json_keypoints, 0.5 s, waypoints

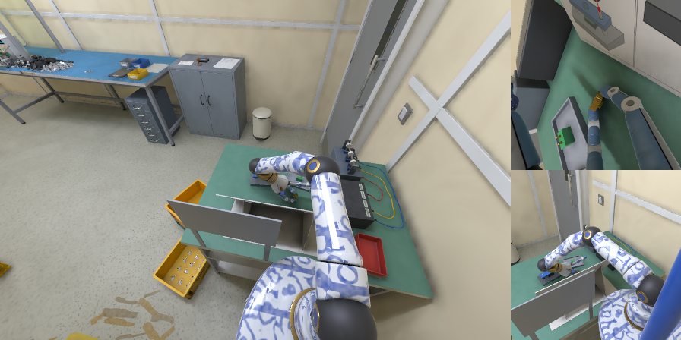R 534 73 22, -3 -76 -64, 3 64 -76, 92, tips 0 -119 120, 19 6 152, -21 8 152. Base. Head 11 49. Camera 17 166 766, 65 13 -75, 20 -98 0
{"arm": {"points": [537.3, 164.7, 99.6, 532.2, 37.1, 64.8, 535.1, 109.0, -20.4], "thumb": [0.0, -118.8, 120.5], "index": [19.1, 5.9, 152.3], "middle": [-21.1, 7.7, 151.7]}, "base": [0.0, 0.0, 0.000], "head": [0.200, 0.849]}

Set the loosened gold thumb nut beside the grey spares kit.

{"arm": {"points": [537.4, 177.2, 99.3, 532.6, 54.4, 58.9, 535.2, 116.9, -15.1], "thumb": [0.0, -118.0, 121.3], "index": [12.8, 6.0, 150.4], "middle": [-15.0, 7.5, 150.0]}, "base": [0.0, -0.1, 0.000], "head": [0.187, 0.847]}
